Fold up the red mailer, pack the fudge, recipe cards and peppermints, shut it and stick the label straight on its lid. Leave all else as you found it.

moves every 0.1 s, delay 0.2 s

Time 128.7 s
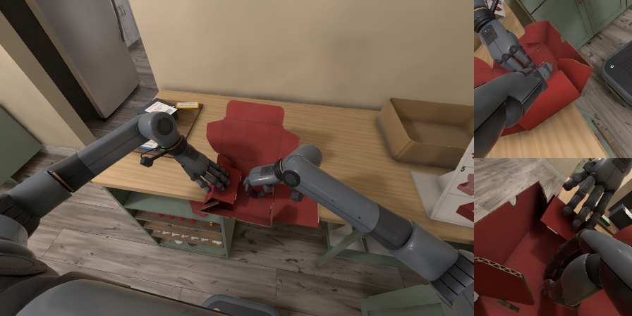C549 R517648334499600501404499527007t518537621i525560623m506563623r487541566e599598262 L468637342478598504404478520029t558397574i533357596m506345599r478355596e395586287 E512550

R498505500t499482504i501514503m500511502 L484480504498500491500e491497489
R494500503t499468505i502527504m500526503r500500501 L477478506499500494500m500502503e490494489
R492495505500501499500t499462503i503532503m500533502 L474477506499500496500m500503503
R492493505500502500500t499464498i503531499m500525500 L475479505499500496500
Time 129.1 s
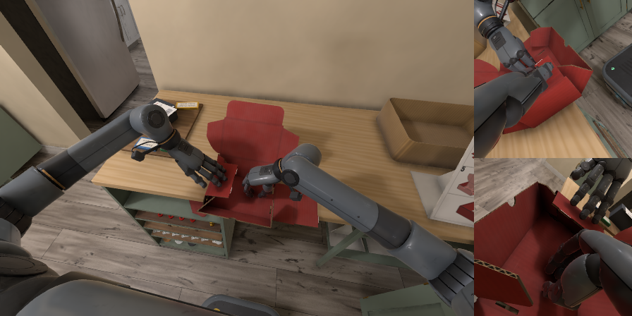C549 R516647335500600500404500527030t518526625i526572626m506574626r487541566e598598263 L462630343489599502403489520029t558397574i533357596m506346600r478356597e391584283 E512550

R494494502i502518497m500516498 L481486499499498493500
R498497500t500491498i501508498 L486493493498496488500
L489498490498496486500m500499499
L490499491498496486500
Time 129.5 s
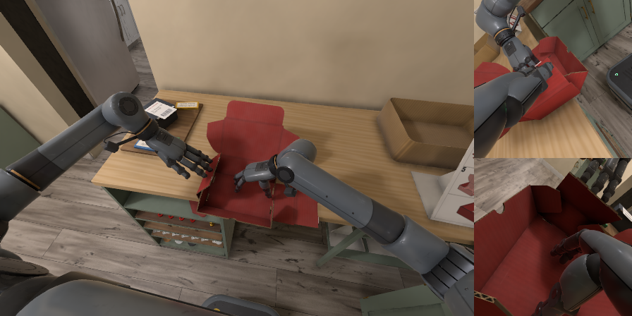C549 R514645336500600500404500529093t517491623i529601625m506601625r487541567e596598264 L454623342501600500401501517027t558397574i533357596m506349603r478356597e387582276 E512550

L490499491498495486500
L490500491498495486500
L490500491498496487500m500499500
L490499491499496488500
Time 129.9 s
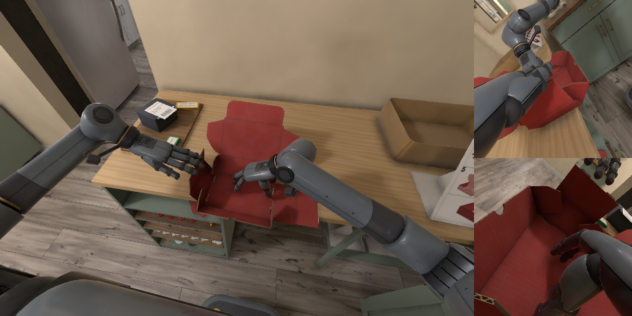C549 R514645336500600500404500529093t517492623i529602625m506602625r487541567e596598264 L449623338525597498404525509028t558397574i533357596m506348602r478356597e385586265 E512550

L494500495499497492500
Lm500500499
L500501500m500499498
hold
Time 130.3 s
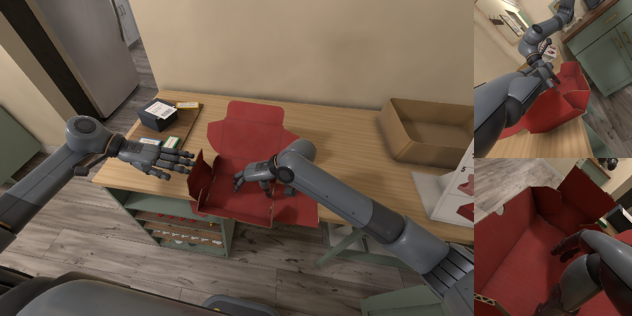C549 R514645336500600500404500529093t517492623i529602625m506602625r487541567e597598265 L448622336535594498406535505028t558397574i533357596m506347602r478356597e385589260 E512550

Lm500498498
Lm500499498
R500500499 L501500499m500498498
R500499499 L501500499m500499498
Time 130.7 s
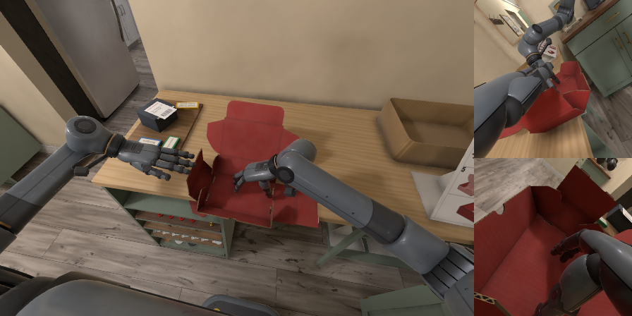C549 R514645336500600500404500529093t517492623i529602625m506602625r487541567e596598265 L447622336534594497406534505028t558397574i533357596m506347602r478356597e385589260 E512550

R500499499 L501500499m500500499
Lm500501500
hold
hold
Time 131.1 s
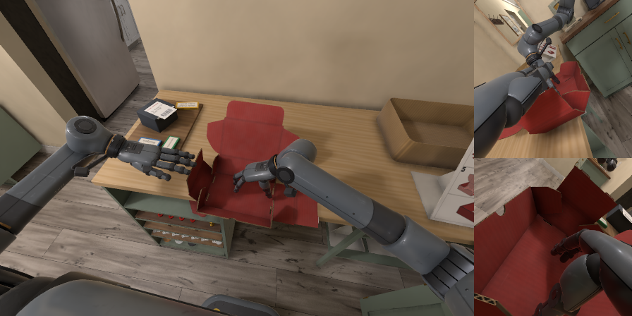C549 R514644336500600500404500529093t517492623i529602625m506602625r487541567e597598264 L448622336534594497406534505028t558397574i533357596m506347601r478356597e385588260 E512550

Lt502501501i500501502
Lt517516510i499509510m500505506r501506506
Lt522544527i498520518m500519515r504544523
Lt504573543i497529522m500530519r508588508
Lt464590542i497527517m500533516r508593471
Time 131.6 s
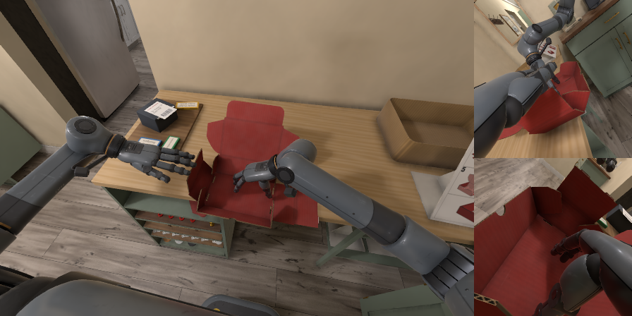C549 R514644336500600500404500529093t517492623i529602625m506602625r487541567e597598264 L448622336534594497406534505034t573410583i532365605m506353607r479366607e385588260 E512550

Lt440578525m500528510r504560450
Lt453545509i499510505m500518505r501521461
Lt472524497m500513502r500504486
L500500499t489510497m500508501r500501494
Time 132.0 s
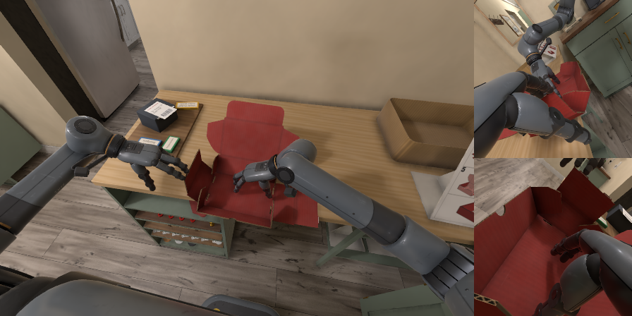C549 R514644336500600500404500529093t517492623i529602625m506602625r487541567e597598264 L448622336534594498406535505096t528503625i529392622m506389624r487459573e385589260 E512550

hold
L500500500
hold
R499500502500499500500 Lm500499500
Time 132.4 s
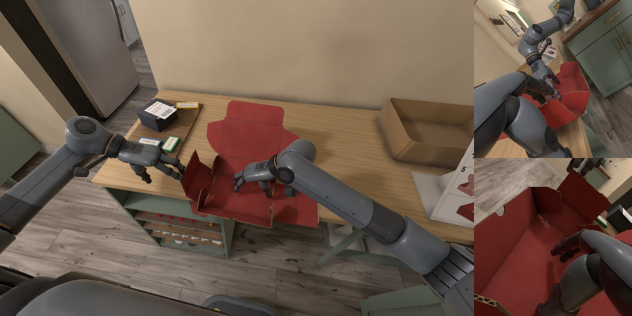C549 R514644336500600500404500529093t517492623i529602625m506602625r487541567e597598264 L448622336534594497406535505096t517513622i529394623m506397625r487460567e385588260 E512550

R493501512500495500500
R487502523500491500500 Lm500498500
R484502528500490500500 Lm500498500
R485502527500491500500 Lm500497500
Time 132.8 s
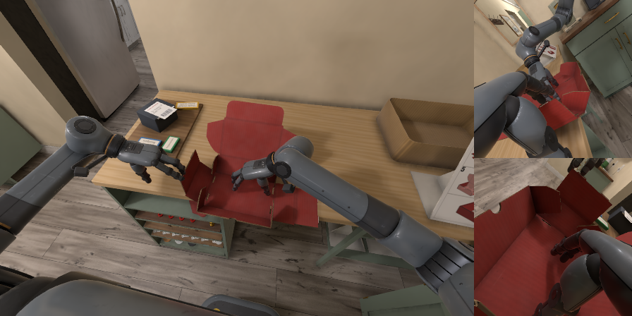C549 R511645341500600500402500522093t517492623i529602625m506602625r487541567e592596271 L448622336534594498406534505096t517513622i529394623m506396625r487460567e385588260 E512550

R492504521500494500500
R499507516501497500500 L500498497500500499500t500497501i500502501m500502500
R502505515501498500500 L500492484500497495500t500492502i499508502m500509500
R503502516500498500500 L500486471500495490500t500488501i499511501m500511499e500507461
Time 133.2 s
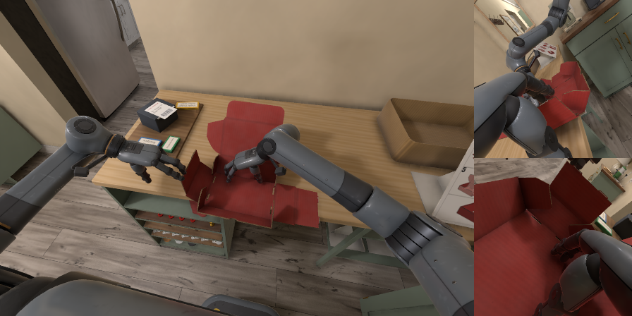C549 R507647351500600500401500511094t517492623i529602625m506602624r487541567e583593279 L448621334536593498407536505096t517512622i529395624m506395625r487460567e385588259 E512550

R502501516500497500500 L500489466500494489500t500490501i499512501m500511500e503509455
R501499514500497500500 L502496467500494490500t500489500i499510499m500512500e506508456
R501490503500500499500 L506508469500496493500t499489500i499510500m500512501
R502478490501504499500t500498499i500502499m500502500 L509518470500497496500t500495500i500501500m500502500r500500499
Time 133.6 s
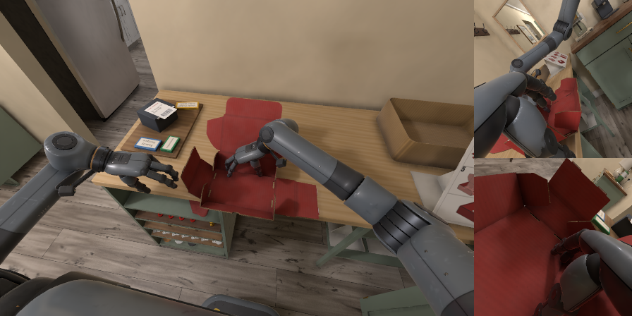C549 R508647358500600499400500507094t517491623i529602625m506602624r487541567e578590284 L448617322548588502413548497075t517500624i528408625m506407625r487460567e386591241 E512550

R506469479500510500500t500496499i500505499m500505500 L511522470500497497500t500485499i500506500m500507499r500500497
R511464474499515501500t500496499 L511522472500498498500t500498500i500503500m500502500r500500499
R518465478498519501500t500497499 L507514483500499499500t500492500m500506499
R524468484496522501500 Lt500504500m500500501r500500502
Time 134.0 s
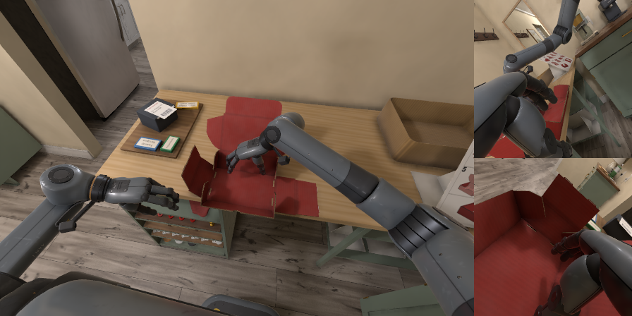C549 R511632349499600499403500525096t517488622i529606623m506606625r487541567e589591278 L453627308553585504415553493055t517488624i527416625m506416625r487460565e390593226 E512550

R528471489493523503500 Lm500499500
R530475490492523505500 Lm500499500
R533483491491522507500
R536490493490520509500
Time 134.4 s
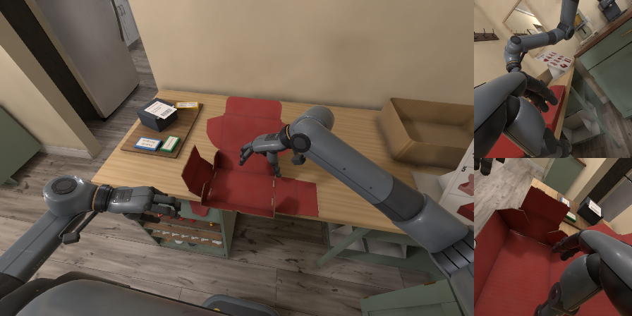C549 R524620343492599491418498557096t517487622i529606623m506607625r487541567e601590267 L453627308553585504415553493058t517491624i527416625m506416625r487460567e391593224 E512550

R537496495488518511500
R538501496487518513500
R538502496488518513500
R539502495488517513500
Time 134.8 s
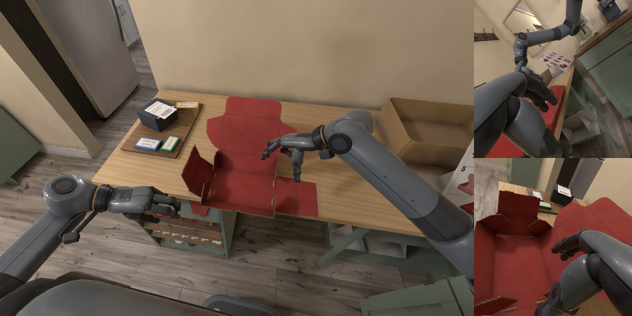C549 R539619340470593479439498579096t517487622i529606623m506607625r487541567e609591254 L453627308553585504415553493058t517491623i527416625m506416624r487460567e391593224 E512550

R539502495488517514500
R538503496488517514500
R535504499488517514500
R531506502488516514500
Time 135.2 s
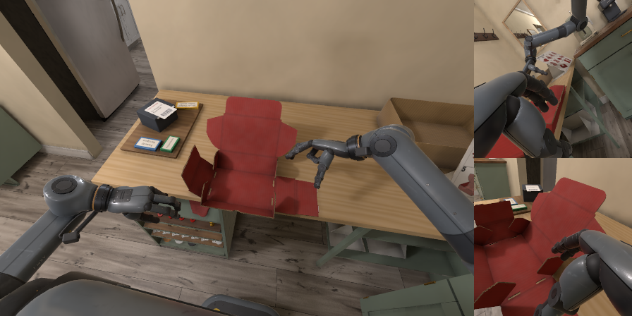C549 R553619338448582475459501591096t517487622i529606623m506607625r487541567e613592242 L453627308553585504415553493058t517491623i527416625m506416624r487460567e391593224 E512550

R525508508488515516500
R519509514488514517500
R512511521489513518500
R507513526490512519500
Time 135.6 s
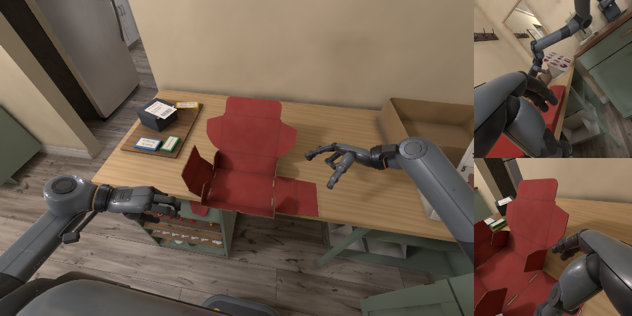C549 R565622343422558478482513597096t517487622i529606623m506607625r487541567e612595239 L453627308553585504415553493058t517491623i527416625m506416624r487460567e391593224 E512550

R505514527490512520500
R505514527490512520500
R504514527490512519500
R503513525491512518500
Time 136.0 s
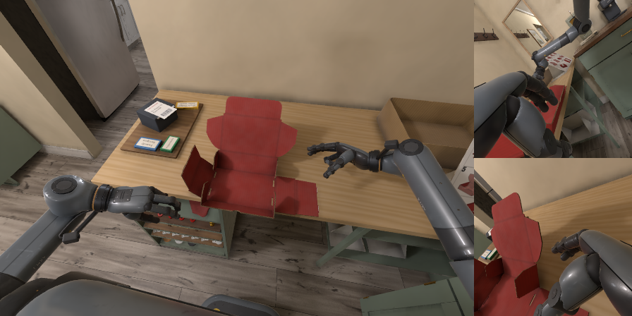C549 R566626353406532485492523597096t517487622i529606623m506607625r487541567e605600247 L453627308553585504415553493058t517491623i527416625m506416624r487460567e391593224 E512550

R502508515494508511500
hold
R500499500
hold
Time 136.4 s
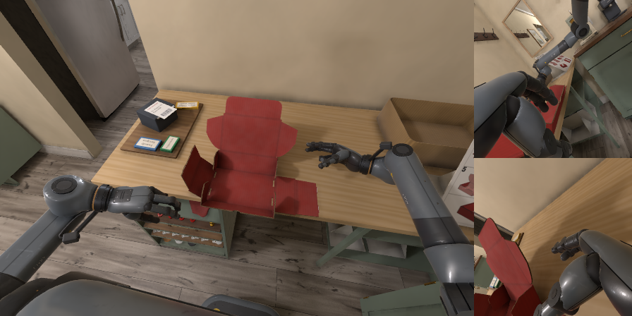C549 R567629361401514494498531595096t517487622i529606623m506607625r487541567e600602252 L453627308553585504415553493058t517491623i527416625m506416624r487460567e391593224 E512550

hold
hold
Rt500498500i500503499m500501500
Rt500491496i501511495m500507497r500500510
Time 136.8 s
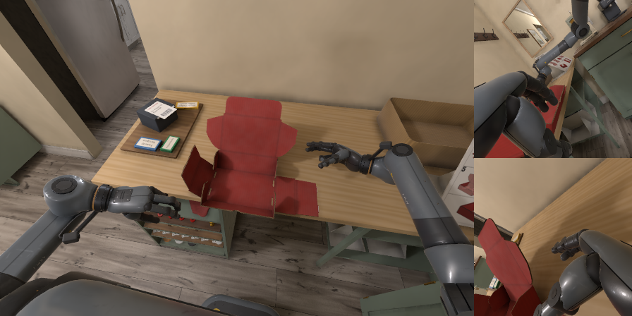C549 R567629361401514494499531595096t517487622i529606623m506607625r487541567e600602252 L453627308553585504415553493058t517491623i527416625m506416624r487460567e391593224 E512550

Rt500483490i502515491m500511493r499518537
Rt500479486i502518487m500519486r495561546
Rt500483488i502515487r493580530
Rr493574502
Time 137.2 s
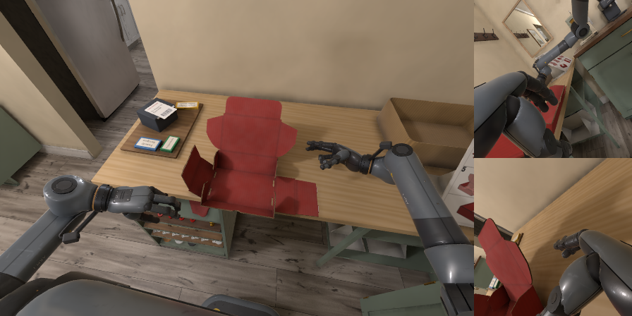C549 R567629361401514494499531595096t518479617i531623615m506621615r485572612e600602252 L453627308553585504415553493058t517491623i527416625m506416624r487460567e391593224 E512550

Rm500507494
hold
Ri500501499r499505497
hold
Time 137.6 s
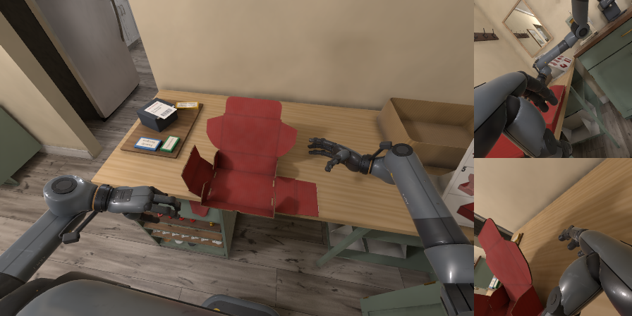C549 R567629361401514494499531595096t517464607i532629607m506630608r480629605e600602252 L453627308553585504415553493058t517491623i527416625m506416624r487460567e391593224 E512550

Rt500501500i500498501m500499501r500499501
R494503500501499500500t500505504i499493506m500493506r501493506 L513507497500497500500
R486508501503497501500t500509508i499488510m500488510r501488510 L530516493500494500500
R481510501504496501500t500511509i499489509m500489510r501488509 L539520490500493500500e517512485
R479510501504496501500t500511507i499488509m500489509r501488509 L542521490500493500500
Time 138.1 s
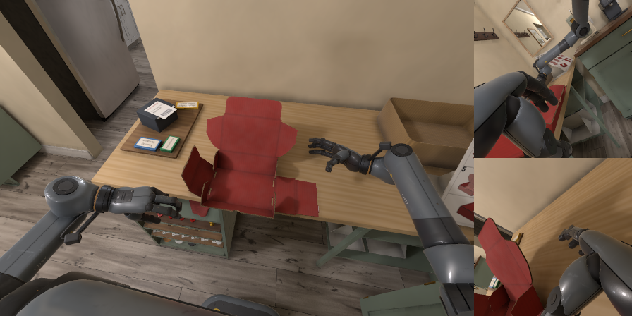C549 R565630361401514493497529596096t517466609i531626610m506627610r480626608e599603253 L457630307553585505416553490058t517491623i527416625m506416624r487460567e393594222 E512550

R477508502503495500500t500511505i499488508m500488508r501488507 L543518490500493500500
R474506503502495500500i499493504m500494504r501495503 L544515491500493500500
R471504505501495500500i499494503m500493503r501495503 L545511491501494500500
R470503506500495500500t500502501e490497514 L546506492501496501500e515511498
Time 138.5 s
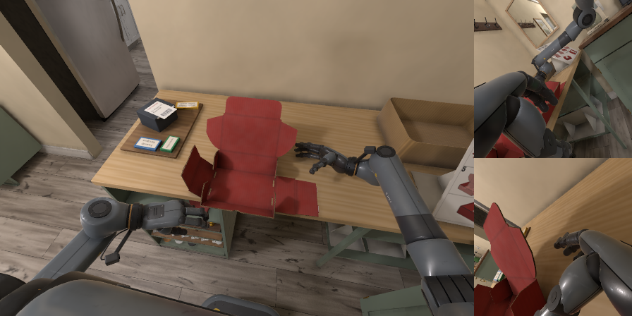C549 R555634362402514486490524596096t517479618i530612621m506613622r482611619e593605257 L475638303551585510417552481058t517491623i527416625m506416624r487460567e400599217 E512550

R470501506500495500500t500503502i500498501 L547505492500496501500
R470501506500494500500t500500499i500495502m500497501 L547505492500496501500
R479501504t500498498i500499500m500500501 L546505492500496501500
R491500502t500502501 L546504492500497501500
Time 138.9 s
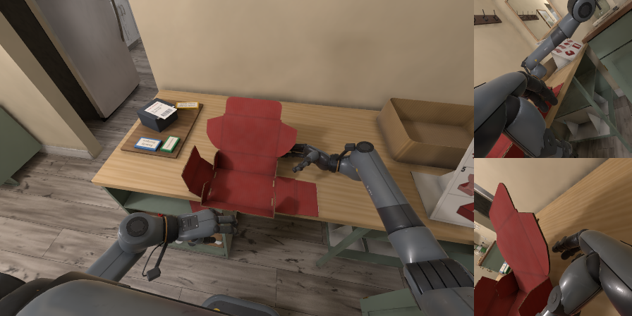C549 R542635364403513479482524595096t517483620i529608623m506608624r482609621e588604264 L496642299549586514418551475058t517491623i527416625m506416624r487460567e406605217 E512550

R497499493498501499500t500503502m500501500 L535501501500498501500
R496497483496502499500t500503502 L518498514
R494497477495503498500 L508497521
R492496476494503498500 L505496523
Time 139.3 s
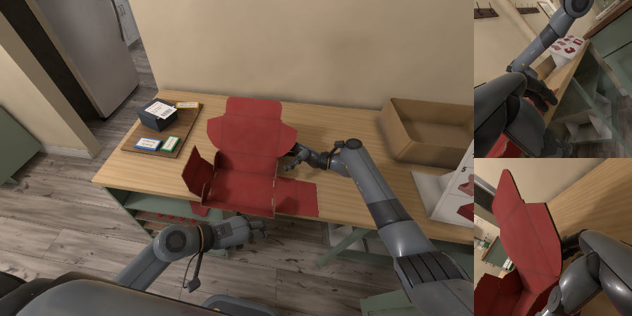C549 R537635361404514477482527595096t517486621i529607623m506608624r482608621e589606260 L513643300547587516418550472058t517491623i527416625m506416624r487460567e412611223 E512550

R492496477494503499500 L505496523
R493496477494503500500t500499499i500502499m500501499r500501499 L505496523500499500500
R493497481497507500500t500493496i501507496m500507496r499507496 L504497518
R493499486500511500500i501508495m500507495r500504497e508505470 L503499511
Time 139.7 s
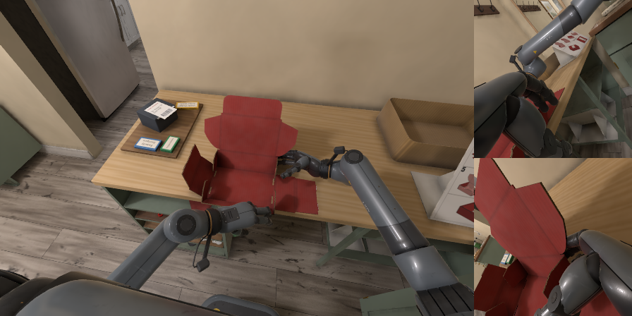C549 R534633351403514481487536593096t517486621i529608622m506609624r482609620e595608247 L516641310547587516418550472058t517491623i527416625m506416624r487460567e416616232 E512550

R492500489502514500500i501506496m500507495r500504497 L503500507m500499501
R492500490503515500500i500502499m500504497r500501498 L503500506
R492501490502515500500t500499499m500501499 L502500506
R492501490502515500500m500499501 L502500506
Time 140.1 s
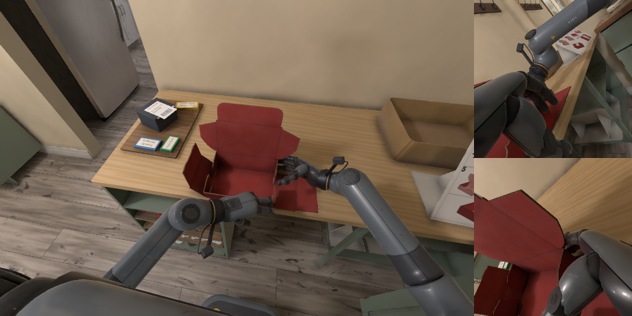C549 R531632347401515502507533594096t517479617i530615618m506617618r481619615e597611234 L517641314547587516418550472059t517491623i527416625m506415625r487460567e418617236 E512550

R494502492506510500500r500497501 L502500504
R497504495510503500500r500496502
R499506497511499499500r501495502
R501508498512499498500r501495503
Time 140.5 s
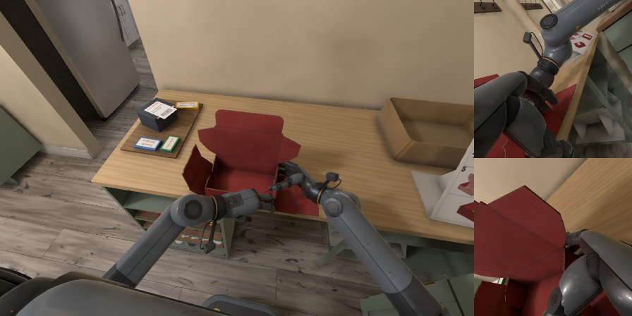C549 R528633344402514517520526594096t517479617i530615618m506617619r481619614e594613225 L518640315547587516418550472058t517491623i527416625m506416625r487460567e418618238 E512550

R501509498512499497500i500499500r500495502 Lm500499499
R501510499512498497500
R501508499509498499500r500498501
Rt495500500r500501500e494503499
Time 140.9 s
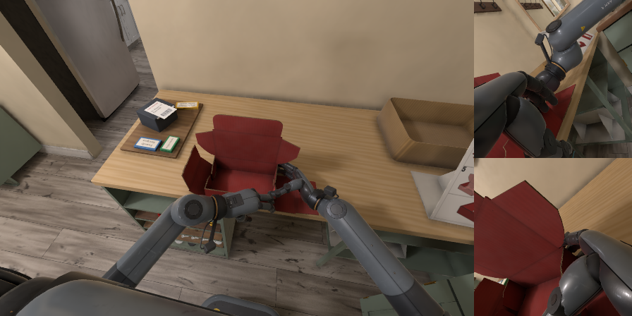C549 R528636343403514518519508598096t520478617i530615618m506616619r481614616e593614225 L518641315547587516418550472058t517491623i527416625m506416625r487460567e418618237 E512550

Rr500502500
hold
R500504499502500499500t490500500i500500501
Rt489500500r500501500 L489499494
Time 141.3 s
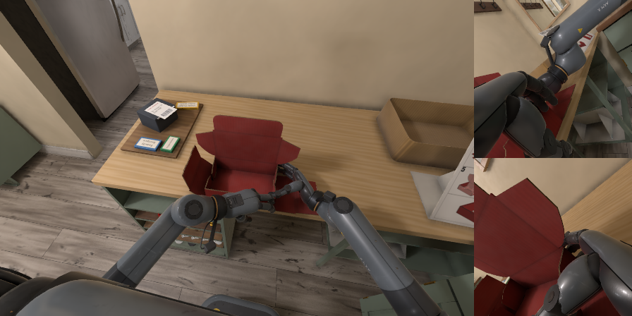C549 R529637343402513517517504598096t525478617i530615618m506616619r481615616e593614226 L518641315547587516418550472059t517491623i527416625m506416624r487460567e418618238 E512550

Rt488500499i500499501 L473497485
Rt487501499 L460495485500501499500
Rt486501499 L454494493500502498500e480483478
Rt485501499 L451493502500504498500e483486487
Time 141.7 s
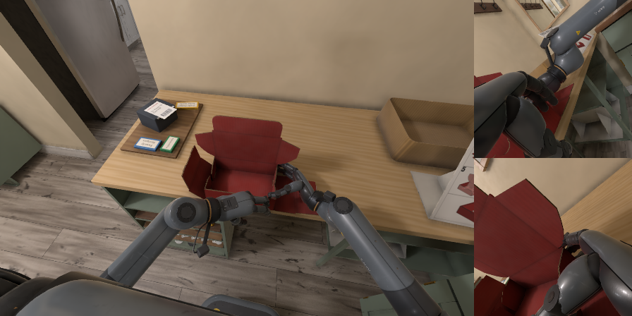C549 R529636343402513517518503598096t524478617i530615619m506616619r481616616e593614226 L507639311548586516418550472059t517491623i527416625m506415624r487460567e411613230 E512550

Rt484501499i500499500 L449493508500506498500e484487495
R500506500t482501498 L448493511500507498500e485489501
Rt481501498 L447493511501507498500
Rt481501498 L447493512501507498500
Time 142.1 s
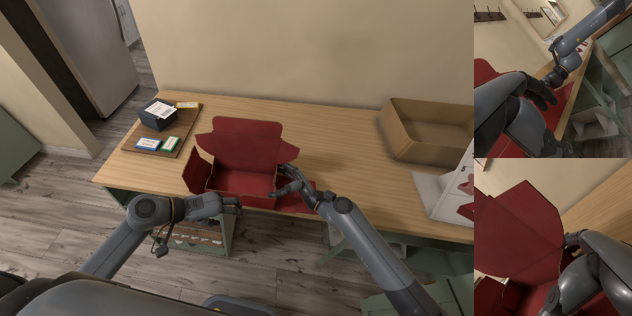C549 R529636343402513517518504598096t523478617i530614619m506616619r481616616e593614226 L488637312551585513418553478059t517491623i527416625m506415624r487460567e404607226 E512550

Rt480501498 L448493513500507498500
L449494516499507499500
Rt481501498 L449495520499508499500e486495526
L450496522500510500500e487495532
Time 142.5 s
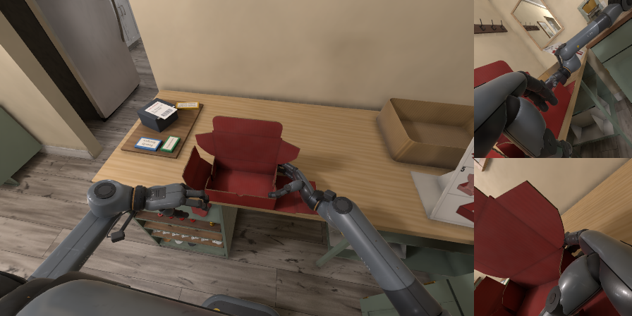C549 R529636343402513517518505598096t520478617i530614618m506616619r481616616e594613226 L462633318555583508418556488059t517491623i527416625m506415624r487460567e398603231 E512550

L452496523500510500500e487493536
L465498530499510500500e491494545
L485501539499511501500e499498555
L502503546500511501500
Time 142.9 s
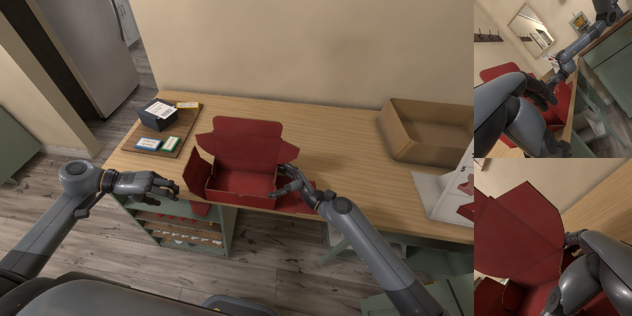C549 R529636344402513517518505598096t520477617i530614618m506616619r481616616e595613226 L443632328557582499418557500059t517491623i527416625m506415624r487460567e393601247 E512550

L512504549500511501500
L518503540500509501500
L522502528500505500500t500499500m500501501
Rt482503498i500501500 L523501513500501499500
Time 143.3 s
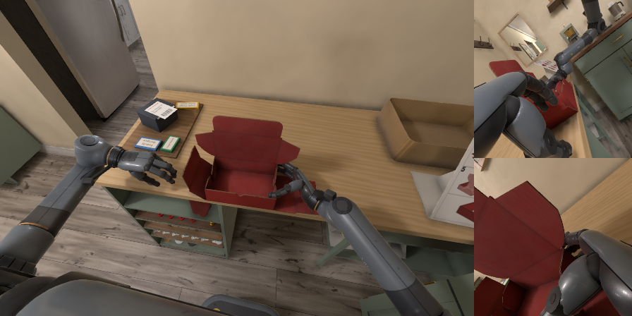C549 R529636343402513517518505598096t520477617i530614618m506616619r481616616e595613226 L446633346556582490419557514059t517491623i527416625m506415624r487460567e399600273 E512550

L522498503500500498500m500501500
L522497498500500496500i500501500
Ri500499501 L522497497499499496500t500499500m500501500
Ri500498501 L523498496499500496500
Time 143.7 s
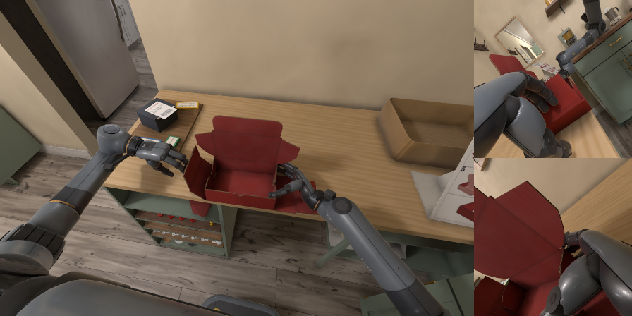C549 R529636344402513517518505598096t520478617i530616618m506616619r481616616e595613226 L456632349559580489421560515056t517490623i527416625m506420624r487460567e403602277 E512550

L527499495499501497500m500492502
R498507499i500497501 L530500496499501497500m500489502e511510497
R497507499i500497501 L530500496500501497500t500498500i500498500m500488502e512510497
R495507499504500499500 L529501495500501497500i500497500m500486502e511509497
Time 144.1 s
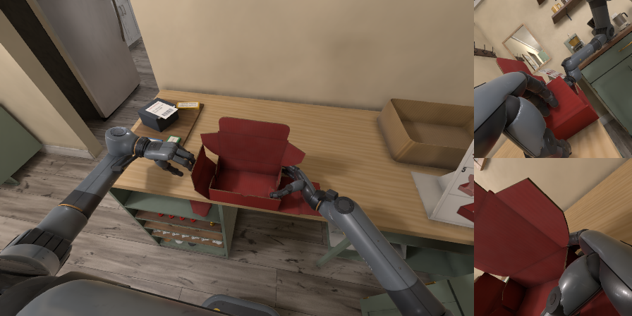C549 R530636343402514517518506598096t519478617i530616618m506616619r481616616e595613226 L464630348565575488426566513050t517490623i526421625m506426623r487460567e406605276 E512550

L528504495499501496500t500498500
L528506496499500496500m500485502
Rt487499498r500499500 L527507496500500497500m500484502
R485504497t488499498 L526508497501500504500i501493500m500481502
